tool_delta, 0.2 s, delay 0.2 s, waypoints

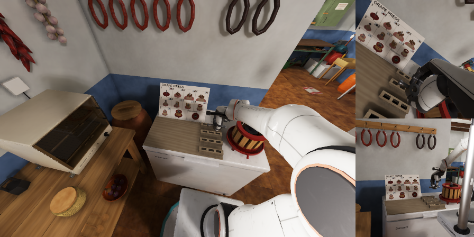R 253 583 499, -1 100 1, 21 -1 98, 32, tips 21 38 176, 34 92 178, 8 92 177, -14 61 80, -31 60 72. Base. Head 12 46. Camera 1636, 0 72 69, 100 0 0

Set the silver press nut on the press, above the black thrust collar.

R344533438501500501485t504535488i497480494m500485494r500500500l501500500 B500500500 E500500
